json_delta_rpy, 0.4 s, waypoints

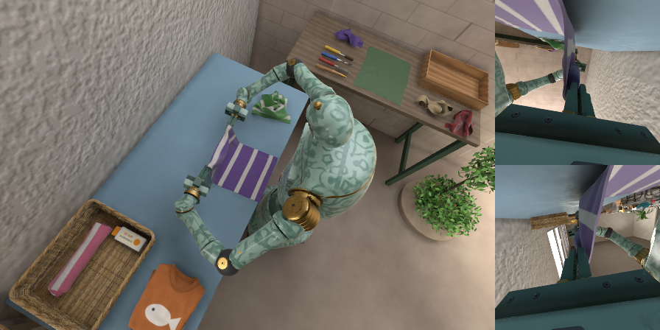R 488 -128 128, 0 99 -11, -100 -1 -7, 4. L 493 126 129, -1 -99 -10, 100 -2 9, 4. Base. Camera 268 528 1148, 5 -44 -90, -93 -35 12

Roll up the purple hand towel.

{"right": {"position": {"x": 0.5, "y": 4.4, "z": 5.9}, "rotation": {"roll": 1.6, "pitch": 23.6, "yaw": -1.8}, "grip": 0.00}, "left": {"position": {"x": 0.2, "y": -1.0, "z": 5.5}, "rotation": {"roll": -1.6, "pitch": 23.9, "yaw": 1.9}, "grip": 0.01}, "base": {"forward": 0.2, "left": -0.1, "turn_left": 0.0}}
